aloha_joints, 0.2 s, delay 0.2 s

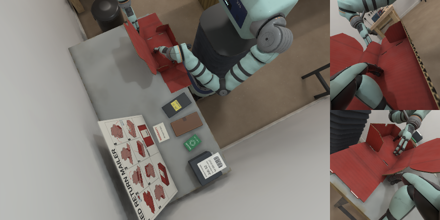R joints 46 37 -4 88 118 -135 -12, 524 -265 823, 0 -17 -98, 2 98 -17, 81, tips 13 -22 97, 18 100 97, 4 101 99. L joints 43 18 -32 112 71 -102 29, 453 -13 809, 2 -2 -100, -49 87 -3, 81, tips 13 17 100, 18 -95 101, 3 -96 102. Torso joints 177. Base. Camera 660 413 1772, -8 -16 -98, -90 44 0
[0.755, 0.308, -0.556, 1.947, 1.233, -1.772, 0.502, 1.00, 0.013, 0.017, 0.100, 0.018, -0.095, 0.101, 0.003, -0.096, 0.102, 0.798, 0.643, -0.074, 1.530, 2.058, -2.363, -0.205, 1.00, 0.013, -0.022, 0.097, 0.018, 0.100, 0.097, 0.004, 0.101, 0.099, 0.177, 0.000, 0.000, 0.000]

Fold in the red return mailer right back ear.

[0.741, 0.303, -0.564, 1.917, 1.216, -1.751, 0.476, 1.00, 0.016, 0.010, 0.102, 0.018, -0.095, 0.101, 0.003, -0.098, 0.103, 0.749, 0.677, -0.113, 1.713, 2.125, -2.352, -0.053, 1.00, 0.013, -0.021, 0.098, 0.018, 0.100, 0.097, 0.004, 0.100, 0.099, 0.176, 0.000, 0.000, 0.000]
